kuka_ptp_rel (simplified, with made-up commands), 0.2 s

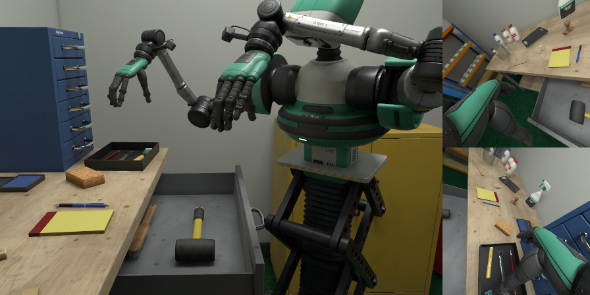R joints -7 61 67 116 79 -107 -1, 329 -510 358, 0 0 -100, 100 0 0, 96, tips 15 -12 123, 21 106 124, 4 106 125, -13 107 122, -28 104 102. L joints 112 25 -78 108 71 -98 79, 467 -10 371, 0 0 -100, -100 0 0, 96, tips 15 12 123, 21 -106 124, 4 -106 125, -13 -107 122, -28 -104 102. Torso joints 238. Camera 1034 411 493, -75 -61 -25, -63 78 0

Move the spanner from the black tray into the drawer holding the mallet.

R: PTP_REL {A1 -0.13, A2 0.04, A3 0.04, A4 -0.01, A5 0.04, A6 0.08, A7 0.02}
R: SET_middle({middle_x 0.0, middle_y -5.0, middle_z 0.0})
R: SET_ring({ring_x 0.0, ring_y -1.5, ring_z 0.5})
